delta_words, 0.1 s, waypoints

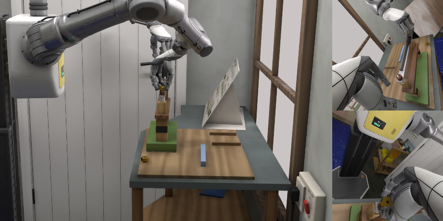R -10 355 1757, 0 100 0, -83 0 56, 20, tips 15 32 134, 27 66 135, 7 70 136, -11 61 131. L -22 303 2071, 0 100 0, -63 0 78, 20, tips 14 -26 134, 16 -76 135, 7 -47 80, -11 -43 71. Camera 609, 0 25 97, 100 -1 0

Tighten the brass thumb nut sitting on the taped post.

R right 1 up 1 away 1 tipaway 0 open 7t499495500i500506500m500505500r500506500 L away 1 tipaway 0 open 1t500499500i500500500m500501499r500500499
